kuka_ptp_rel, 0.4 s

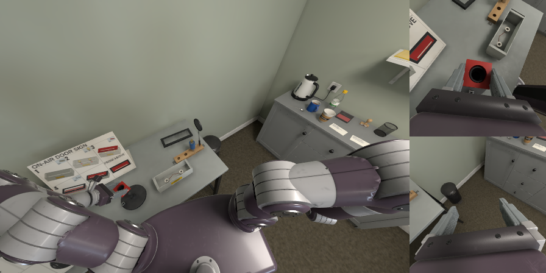R joints 109 1 44 130 96 49 -1, 143 -461 312, 67 -38 -64, -41 -91 10, 94. L joints 54 39 35 98 67 43 13, 354 351 179, 42 -49 -76, -76 -65 0, 55. Torso joints 853. Base. Camera 13 -19 922, 59 -16 -79, -27 -96 0

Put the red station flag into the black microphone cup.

R: PTP_REL {A1 -0.03, A2 -0.06, A3 0.02, A4 0.05, A5 0.05, A6 -0.01, A7 -0.03}
L: PTP_REL {A1 -0.01, A2 1.46, A3 0.32, A4 -1.29, A5 0.50, A6 -0.18, A7 -0.66}
L: GRIP(45.4)
